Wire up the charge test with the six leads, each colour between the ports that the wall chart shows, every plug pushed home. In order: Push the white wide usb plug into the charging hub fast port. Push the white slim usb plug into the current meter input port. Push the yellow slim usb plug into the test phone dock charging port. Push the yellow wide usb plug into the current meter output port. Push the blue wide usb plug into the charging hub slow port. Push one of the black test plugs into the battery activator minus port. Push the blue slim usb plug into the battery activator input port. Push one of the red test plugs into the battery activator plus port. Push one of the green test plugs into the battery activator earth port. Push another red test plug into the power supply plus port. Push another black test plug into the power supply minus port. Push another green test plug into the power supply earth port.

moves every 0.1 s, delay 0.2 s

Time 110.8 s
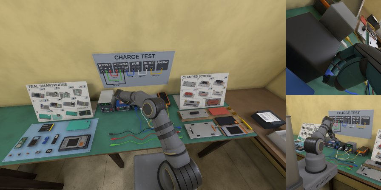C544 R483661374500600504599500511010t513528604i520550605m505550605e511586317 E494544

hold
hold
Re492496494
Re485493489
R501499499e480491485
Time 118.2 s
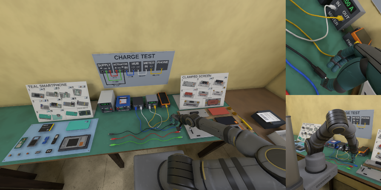C544 R555668344500600500462500592023t512521604i520557606m505557605e586574261 E494544

R493503498
R497502499
hold
hold
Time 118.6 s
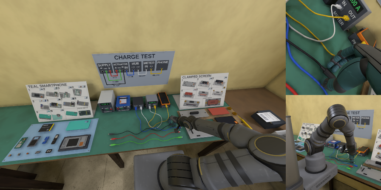C544 R553671343500600500462500592023t512521604i520556606m505557605e582570265 E494544

hold
Rt500505500i500494500m500495500
hold
Ri500494500m500495500
Rt500504500i500493499m500495500
Rt500504500i500493499m500495500
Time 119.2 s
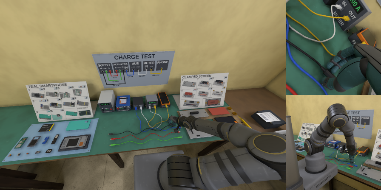C544 R552670343500600500462500592015t513525604i520553606m505553605e581569265 E494544

Rt500504500i500493499m500495500
Rt500501500i500499500m500499500
Rt501510497i499496498m500496498
Rt502520492i498491496m499491495
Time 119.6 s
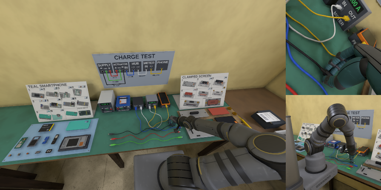C544 R552670343500600500462500592009t513527605i520548606m506549606e581569265 E494544

Rt503526488i497487494m499488493
hold
Rt503525489i497487495m499487494
hold
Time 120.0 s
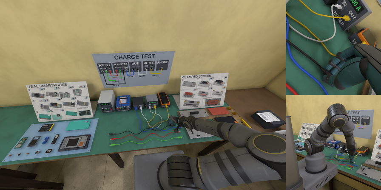C544 R552671342500600500462500592006t513529604i520548605m506548605e581569265 E494544

hold
Rt505525489
hold
hold
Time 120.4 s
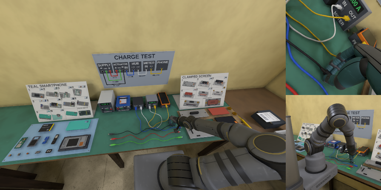C544 R552671342500600500462500592006t512529604i518548605m506548605e581569265 E494544

hold
Rm498489494
Rt503525489
hold
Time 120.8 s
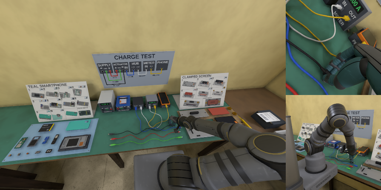C544 R552671342500600500462500592006t513529604i518548605m506547605e581569265 E494544

hold
hold
R499492501
R497484501
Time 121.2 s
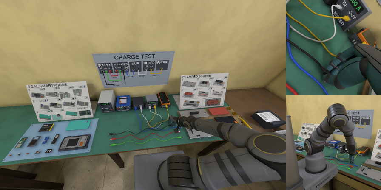C544 R552671342500600500462500592006t513529604i518548605m503547605e581569265 E494544

R493473500500496500500
R487467500500491500500
R476465501500485500500
R465469503500482500500
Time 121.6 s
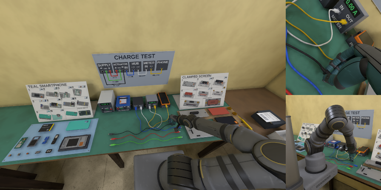C544 R551664342500600500459500591006t513529604i518548606m503547605e585574257 E494544

R454480504500479500500e511514518
R448490505500478500500e508511533
R444497505500478501500e505508542
R444499506500479501500e500506547
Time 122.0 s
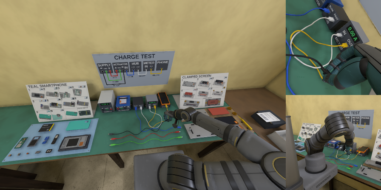C544 R537654343501600500439500579006t513529604i518548606m503547605e589579261 E494544

R444500505500478501500e496507550
R444500505500478500500e492509551
R444500505500478500500
R444500505500479501500
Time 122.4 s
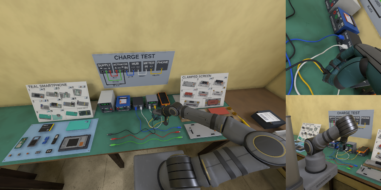C544 R516653345500600500419500558006t513529604i518548606m503547605e588582280 E494544

R445500505500479501500
R445500505500479501500
R445500505500478500500
R444500506500478500500
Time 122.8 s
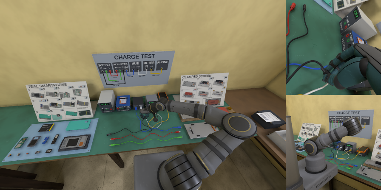C544 R492653347500600500405500530006t513529604i518548606m503547605e580586299 E494544

R445501507500478500500
R447503511500479501500e454517539
R455508520500479501500e451515533
R464514529501480501500e449513527
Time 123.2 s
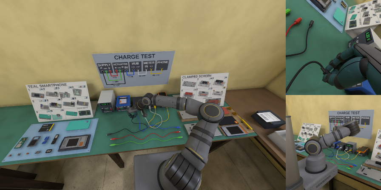C544 R474654349501600499400501505006t513529604i518548606m503547605e566593316 E494544

R477517534501483501500e455513520
R486515533501488501500e464514514
R494511528501493500500e473510509
R497508521e482505504
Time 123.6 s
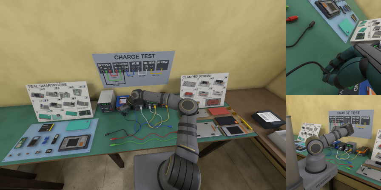C544 R462659360500600499402500481006t513529604i518548606m503547605e549599324 E494544

R499504512501500500500e490501502
Re497499500
R501499501
hold
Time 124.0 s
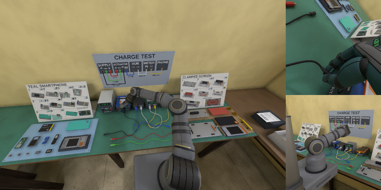C544 R460662366500600499403500477006t513529604i518548606m503547605e543600326 E494544

hold
hold
hold
hold
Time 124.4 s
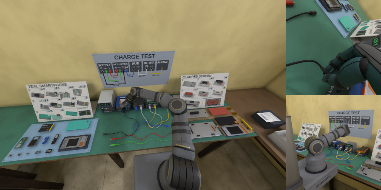C544 R460662367500600500403500477006t513529604i518548606m503547605e543600326 E494544

R501499499
hold
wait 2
R500499503500499500500
R500499506
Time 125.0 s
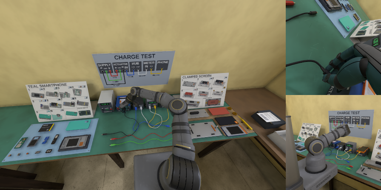C544 R461661366500600500403500477006t513529604i518548606m503547605e544600325 E494544

R500499507500499500500
R500499507
R500499506
R500500505
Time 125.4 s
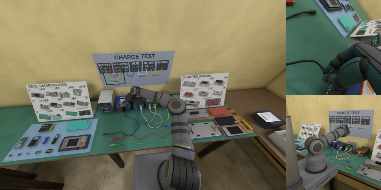C544 R460661368500600500403500476006t513529604i518548606m503547605e542601326 E494544

R501500504
hold
hold
hold
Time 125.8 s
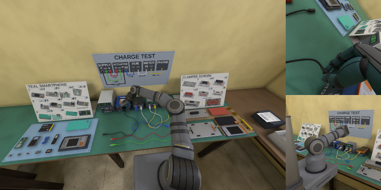C544 R460661370500600500403500476005t514530604i518549606m503547605e541602326 E494544

R502500504
R502500507
R502499508
R501499509
